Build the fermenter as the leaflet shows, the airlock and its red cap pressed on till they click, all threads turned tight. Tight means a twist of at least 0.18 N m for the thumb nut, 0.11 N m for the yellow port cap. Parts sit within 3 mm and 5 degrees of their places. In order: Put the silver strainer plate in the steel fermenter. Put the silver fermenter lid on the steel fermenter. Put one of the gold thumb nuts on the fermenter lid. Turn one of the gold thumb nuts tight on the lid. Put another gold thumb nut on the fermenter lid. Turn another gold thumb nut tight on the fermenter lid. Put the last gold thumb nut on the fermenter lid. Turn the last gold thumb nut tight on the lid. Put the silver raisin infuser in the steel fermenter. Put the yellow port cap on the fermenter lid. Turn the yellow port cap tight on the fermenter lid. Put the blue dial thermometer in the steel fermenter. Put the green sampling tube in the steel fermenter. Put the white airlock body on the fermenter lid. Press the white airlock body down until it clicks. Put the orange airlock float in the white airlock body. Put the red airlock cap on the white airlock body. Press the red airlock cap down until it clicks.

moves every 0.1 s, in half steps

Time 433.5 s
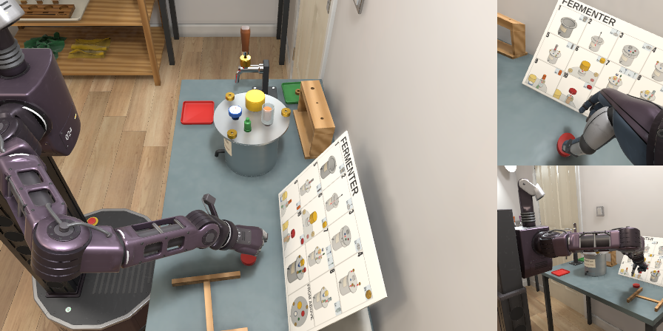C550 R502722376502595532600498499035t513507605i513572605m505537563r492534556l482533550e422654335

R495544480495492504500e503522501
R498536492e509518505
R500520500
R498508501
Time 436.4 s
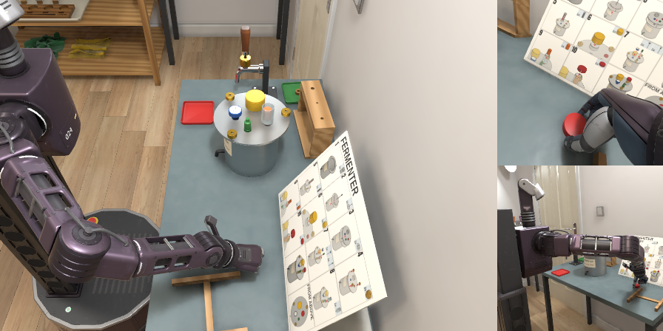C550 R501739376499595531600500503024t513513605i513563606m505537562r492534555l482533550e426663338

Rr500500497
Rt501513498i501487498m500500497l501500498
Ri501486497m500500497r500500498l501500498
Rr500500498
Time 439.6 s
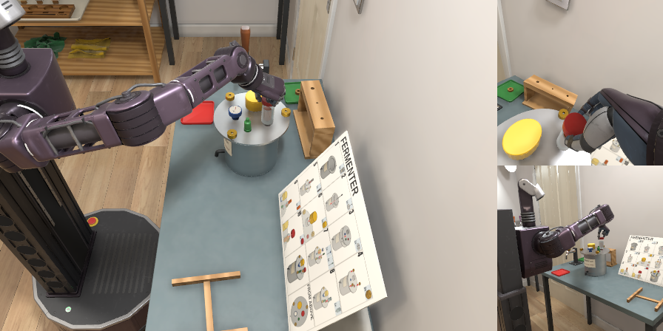C550 R514676457499595531600500502023t513514605i513562605m505538553r492535547l482535543e448631390

hold
R498500501
hold
hold
hold
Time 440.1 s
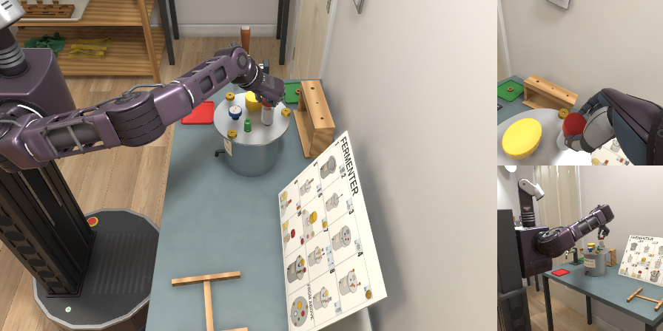C550 R514676457499595531600500502023t513514605i513562605m505538553r492535547l482535543e448631390

hold
R496500502
R496504502
R498508501
R498508501
R496508502499500498500
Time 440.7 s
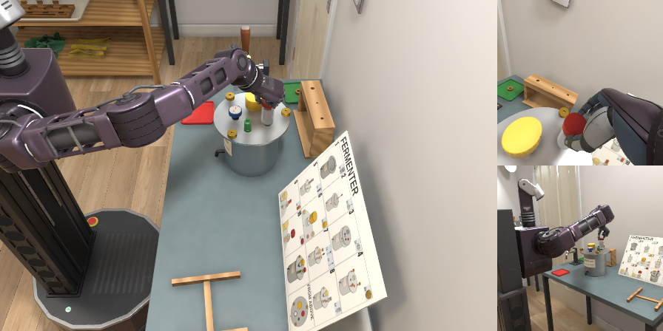C550 R514678457499595531600500502023t513514605i513562605m505538553r492535547l482535543e448632389

R496508502
R496508502
R498510501
R498510501
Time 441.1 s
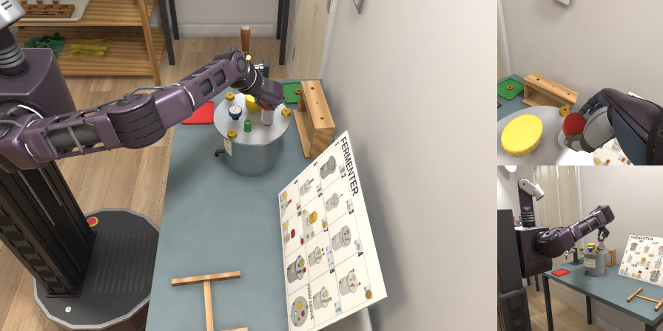C550 R514680457500595531600499502023t513514605i513562605m505538553r492535547l482535543e449632389

R498510501
R496510502
R496510502
R498508501
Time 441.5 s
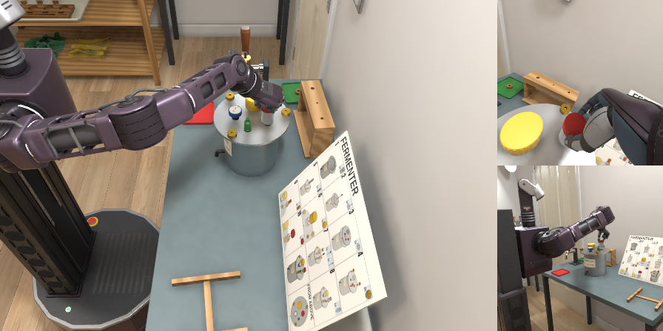C550 R514682457500595531600499502023t513514605i513562605m505538553r492535547l482535543e449633389

hold
hold
hold
Rt500507499i500494499
Rt499500500i500500501
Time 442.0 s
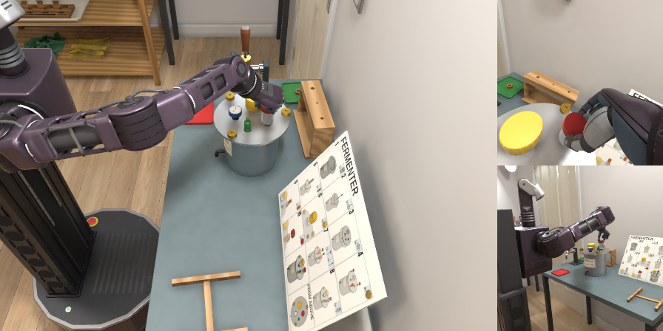C550 R514682457500595531600499502024t513514605i513562605m505538553r492535547l482535543e449634389

Rt500498500i500502500
Rt500496500i500504500
Rt500492500i500509499m500499502r500500501l500500501
Ri500509500m500499506r500498503l501498502
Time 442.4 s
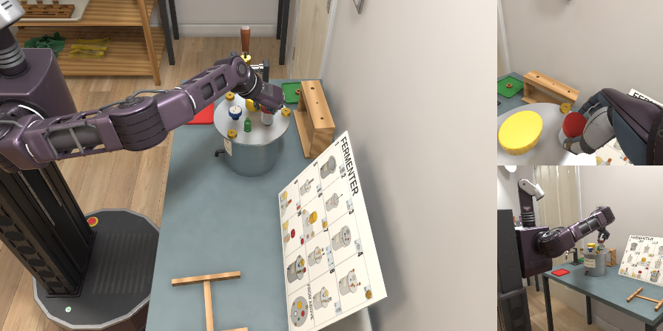C550 R514683457500595531600500502032t513508605i513569605m505537554r492535548l482535543e449634389

Rt500496500i500506500m500498506r500499505l500499504
Rm500499506l500499503
R496490502t500501500m500500504r500500502
R497476499m500501503r500500502l500500501
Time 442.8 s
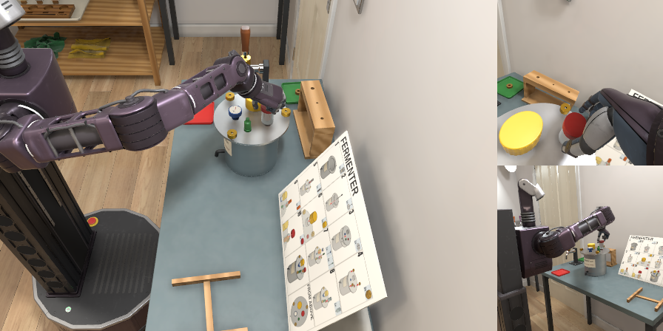C550 R514682457500595531600499502036t513506605i513572606m505536560r492534552l482533547e449633389

R498464496l500500501
R498458496r500500502
R498460496m500500501r500500502l500500501
R497466499l500500501
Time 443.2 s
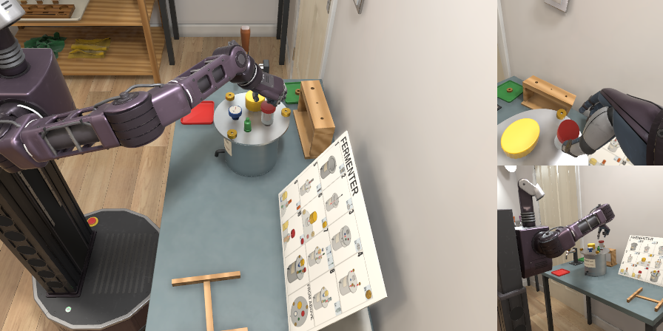C550 R514674456500595531600499502036t513506605i513572606m505537562r492534554l482533548e448630388

R497478499r500500502l501500502
hold
hold
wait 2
Rt513506501i500508499m500500505r500500501
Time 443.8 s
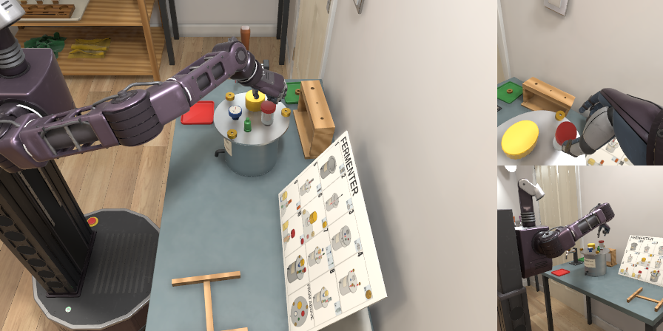C550 R514672456500595531600499502036t513506605i513572606m505537562r492534556l482533550e447629388

Rt536526494i503525494m499509526r499500514l500498504
Rt546547481i506538485m498545543r497522540l497505524
Rt533562466i507535482m498582525r493566539l489532537
Rt503560461i507525482m500584498r494583515l480563523
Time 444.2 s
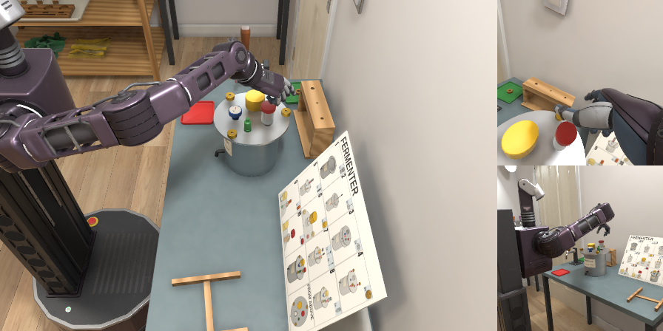C550 R514672456500595531600499502032t561546590i518607594m503574606r489552595l481537573e447629388

Ri505513488m500554480r496566491l483562502
Ri502503496m501512492l495542487
Rt493504499i498491509m500497502l501512492
Rt496489508i492466522m499462517r501486509l502499501
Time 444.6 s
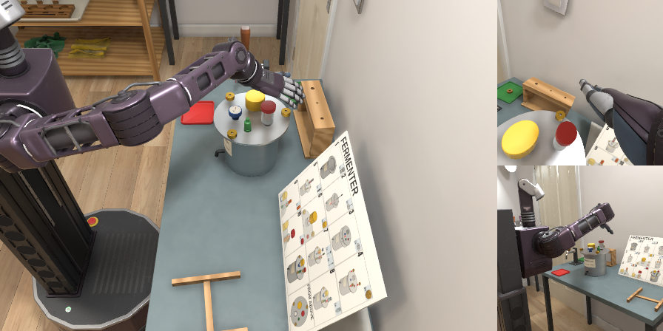C550 R514672456500595531600499502022t550585563i521617585m504622592r485617586l465599576e447629388

Rt491476512i492440523m500427501r503441511l506468512
Rt482465507i495434513m502421471r506419483l513440496
Rt474463497i499455502m502448461r506434462l514441474
Rt479472496r504471459l506463465
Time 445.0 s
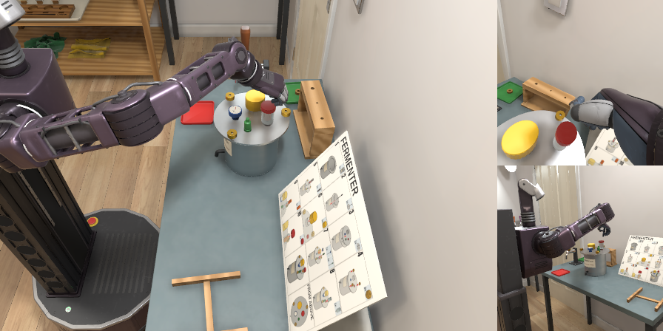C550 R514672456500595531600499502000t532554573i513550607m505540576r491538578l477542577e447629388

Rt488485496i501493498l503490477
Rt494493497m500499494r500500493l503499493
R496498502499500498500t497498498r500500497l501500496
R495504503500504487500t498498498i500498500
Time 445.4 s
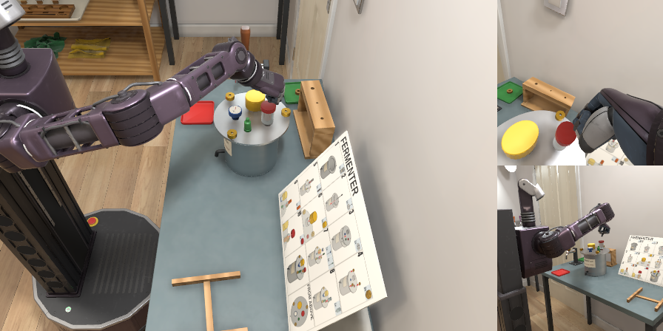C550 R514672456500595530600499502000t519538568i514543605m505537564r492534557l480532553e447629388

R493510504500508473500i500499500l501501497
R491514504499510465500i500498500
R490514507499510465500i500498499
R492512506499508471500
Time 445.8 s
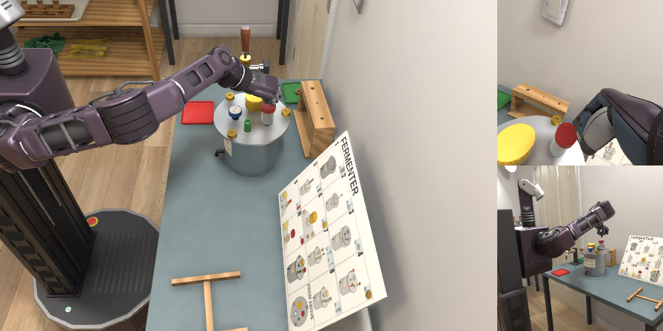C550 R513674456521593529598479496000t518537567i514542605m505536563r492534556l481533550e446627387

R494510505500506478500
R495504503500502487500e501498502
R496502502
Ri500501501
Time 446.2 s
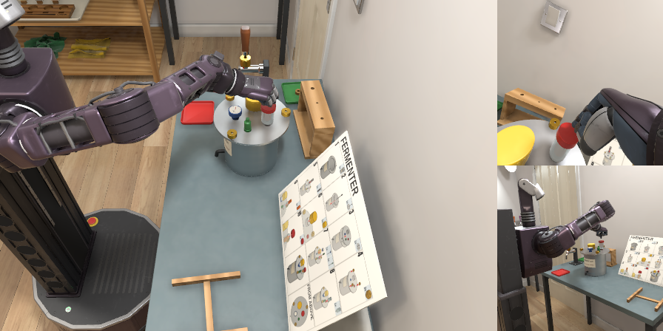C550 R513676456532590529595469494000t518537567i515538604m505536563r492534556l481533550e446626387

hold
hold
Ri500501500
hold
hold
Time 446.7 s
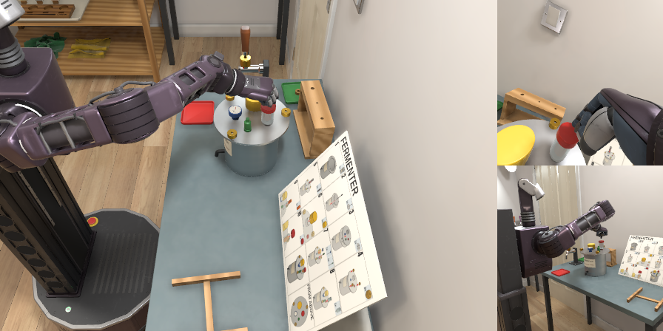C550 R513676456532590529595469494000t518537567i515539604m505536563r492534556l481533550e446627387

R499500503
R499504503
R496510502
R496512502
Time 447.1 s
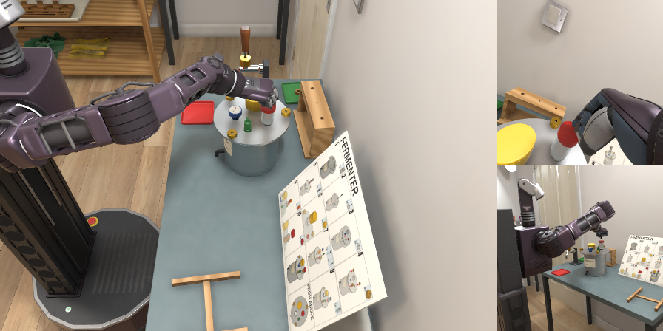C550 R513677456532590529595469494000t518537567i515540604m505536563r492534556l481533550e446627387

R498512501500502500500
R498510501
R497508504
R497506504
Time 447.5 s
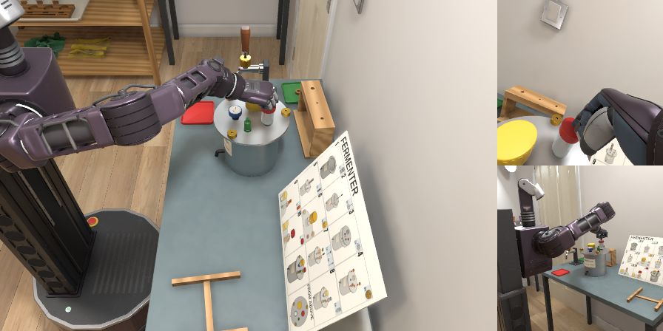C550 R513679457532590529595469493000t518537567i515540604m505536563r492534556l481533550e447628387

R496504502
R498506501
R498508501i499503501
R498510501
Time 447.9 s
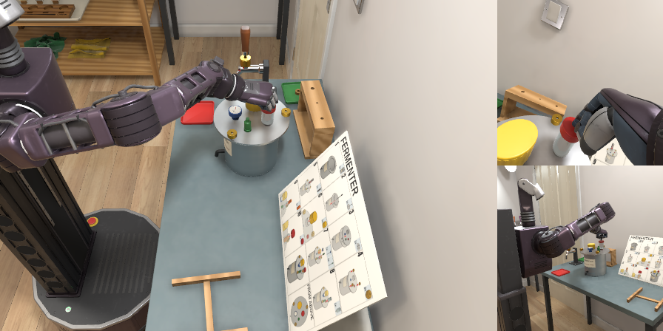C550 R513679457532590529595468493000t518537567i515541604m505536563r492534556l481533550e447629387

R498512501
R501516502
R501518502
R501520502
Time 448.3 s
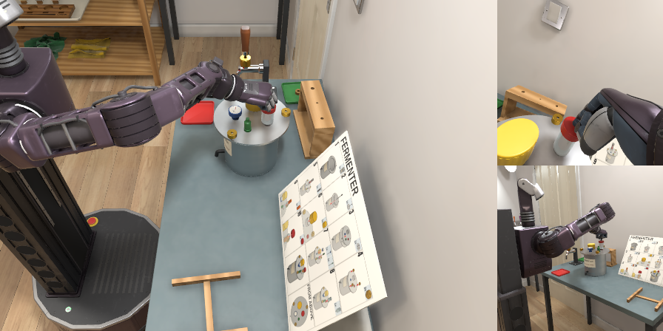C550 R512680457533590529594468493000t518537567i514542605m505536563r492534556l481533550e447629387

R503522501
R503526501
R504528500
R504530500
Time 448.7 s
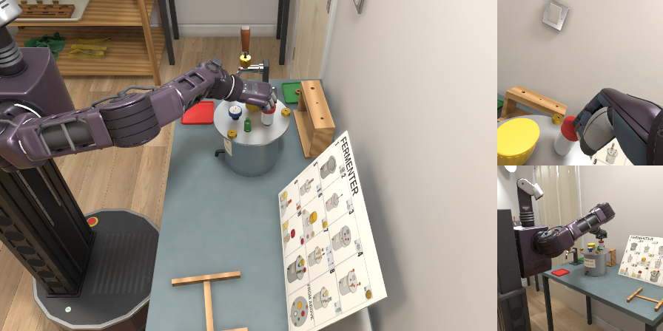C550 R512680457533590529594467493000t518537567i514542605m505536563r492534556l481533550e447630387

R504534500
R504536500i500500499
R505504502499500503500
R507504501i500498499
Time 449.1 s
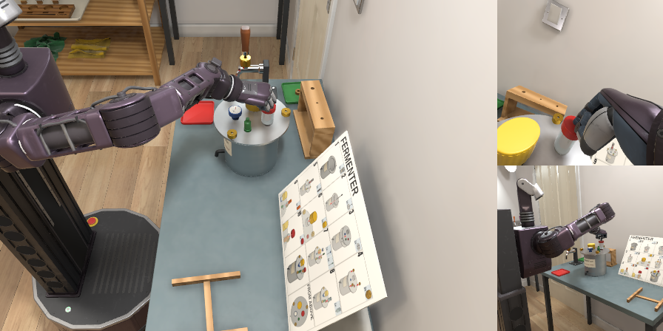C550 R512680457533590529594467493000t518537567i514543604m505536563r492534556l481533550e447630387

Ri501492497
Ri501493498
Ri501493498
Ri501492497
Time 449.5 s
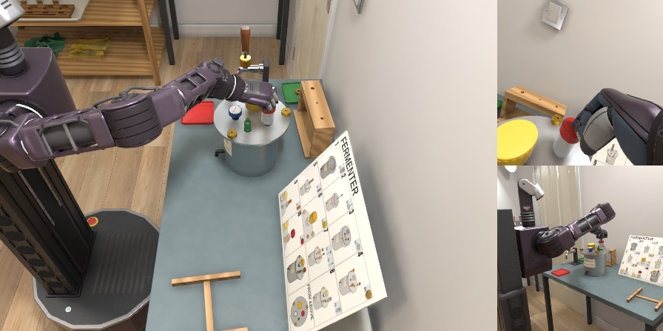C550 R513680457533590529594468493000t518537567i515539604m505536563r492534556l481533550e447630387

R498502501499500503500i501494497
R496490500i501492496
R496474500i501493497
R496456502i500500501
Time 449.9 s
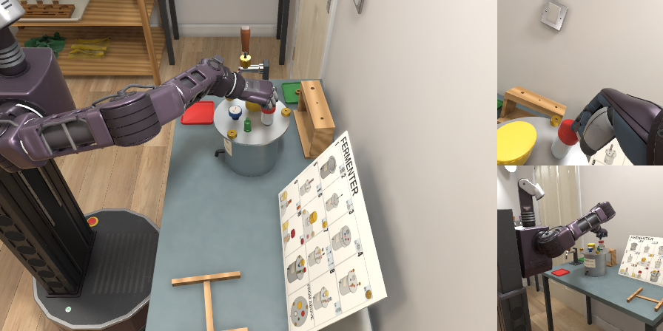C550 R513677456532590529595469493000t518537567i516532601m505536563r492534556l481533550e447628386

R496452502i499506503
R496458502i499506503
R498468501
R498482501
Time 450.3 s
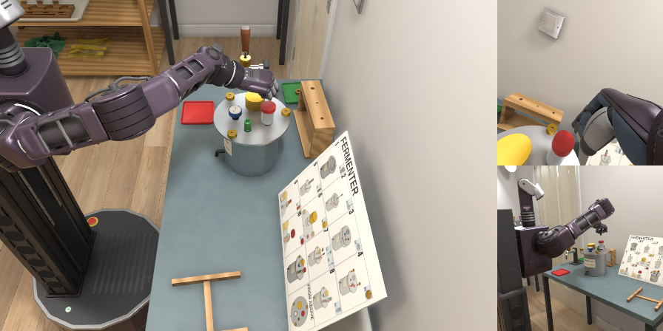C550 R513669456532590529595469493000t518537567i515538604m505536563r492534556l481533550e445624386

R498492501i500502501
hold
hold
hold
R484494494506500504500
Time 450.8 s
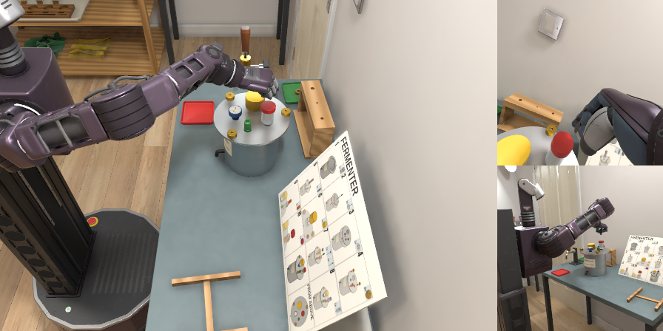C550 R513669456532590529595469493000t518537567i515540604m505536563r492534556l481533550e445624386

R466486485515500508500
R448480476522498514500
R439478472528498515500
R437476471531496518500
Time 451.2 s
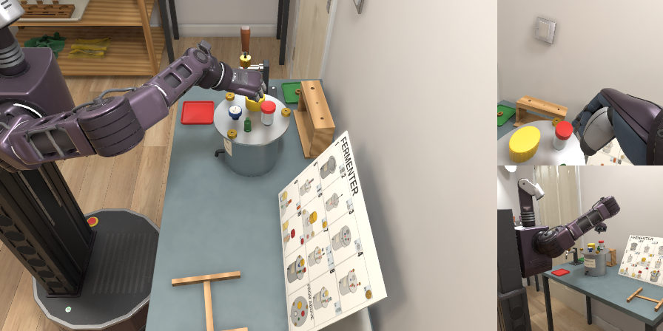C550 R503665452524587544597479489000t518537567i515540604m505536563r492534556l481533550e442623376

R437476471531496518500e469498424
R437476471528494517500e467500427
R438478473528494517500e467506432
R445482478525494515500
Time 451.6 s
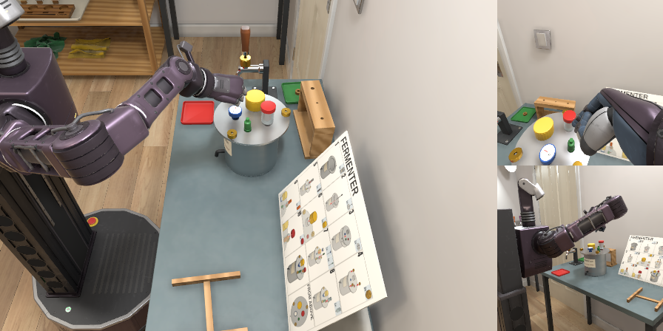C550 R490660446512578561599492490000t518537567i515540604m505536563r492534556l481533550e436623361

R453484481521494512500
R463488484518494509500
R472490489512496507500
R482494495507498505500
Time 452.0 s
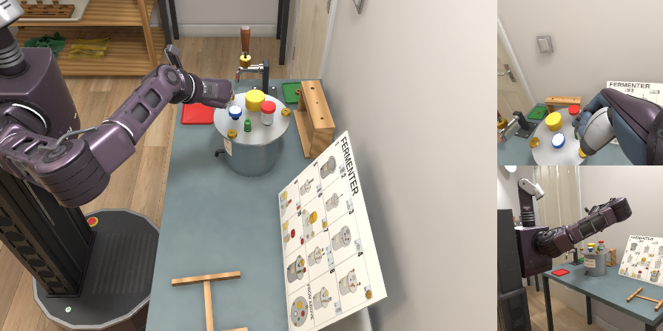C550 R483658443506571570600499493000t518537567i515540604m505536563r492534556l481533550e431626352

hold
hold
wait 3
R499500503
R501502502
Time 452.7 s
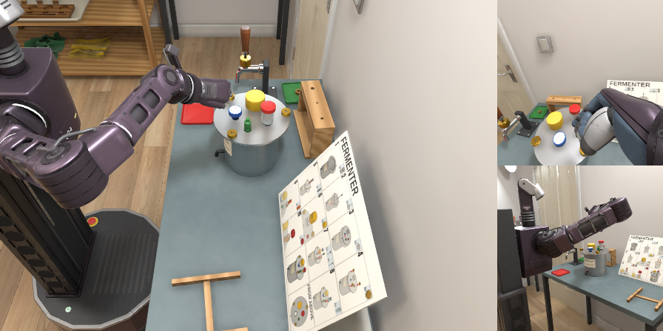C550 R483658443505571570600500493000t518537567i515540604m505536563r492534556l481533550e431626352

hold
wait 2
Ri499501500
Rt499500507i499508502m500500503
Rt498493524i499523504m499502517r500499511l500498505
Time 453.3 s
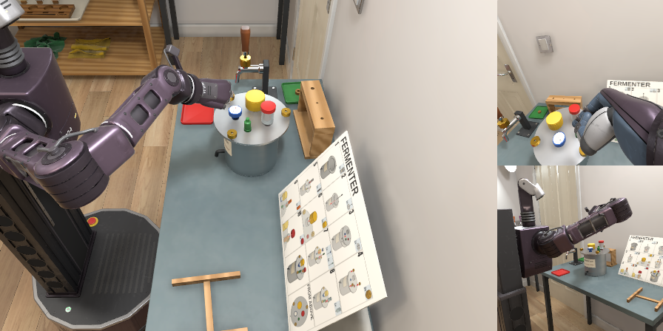C550 R483658443505571570600500493000t518537570i514542605m505536564r492534556l481533550e431626352

Rt496473536i500537503m499520535r499507531l500500522
Rt496458530i502542499m499546539r497537545l497521539
Rt497462515i503530496m499546526r497552536l495551532
Rt499474501i502517496m499535509r499546517l495554515
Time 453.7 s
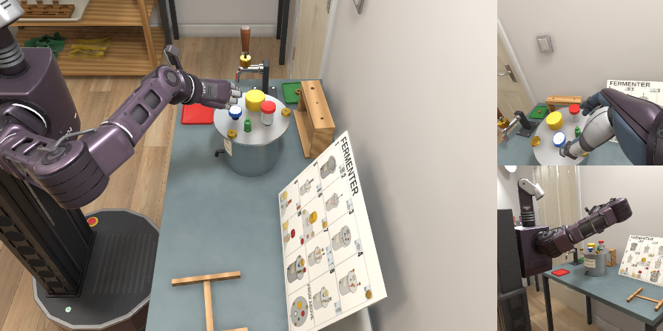C550 R483658443505571570600500493070t513498605i516583606m504578606r489571604l477562592e431626352

Rt499488498i502507498m500517500r500527501l498533500
Rr500512498l500513496
Ri501503499r500506499l500506497
Rt500499500
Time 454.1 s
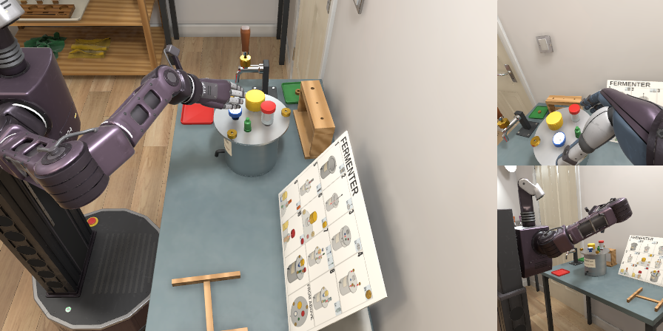C550 R483658443505571570600500493081t512490603i517588605m504589605r489589602l476585587e431626352

hold
hold
hold
hold
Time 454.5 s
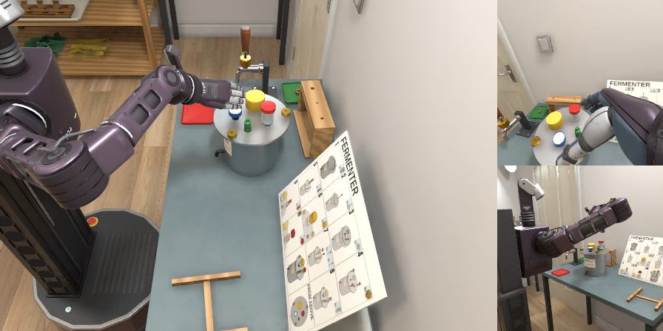C550 R483658443505571570600500493081t513489603i517588605m504589605r489590602l476588586e431626352

hold
hold
hold
hold
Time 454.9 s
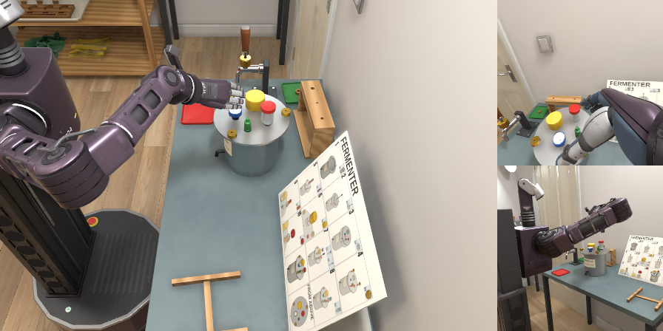C550 R483658443505571570600500493081t513489603i517588605m504589605r489590602l476588585e431626352

done
